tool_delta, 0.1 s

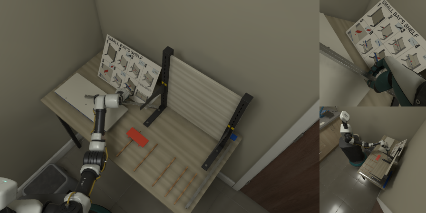R -210 1321 834, 2 100 7, 19 -7 98, 13, tips 14 31 125, 24 59 126, 6 59 125, -10 42 56, -22 42 51. Base. Camera 1410, 1 86 52, 100 -2 0

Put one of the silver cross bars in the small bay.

R505479488500500500488t503522492i497489496m500490495r500500500l500500500 B500500500
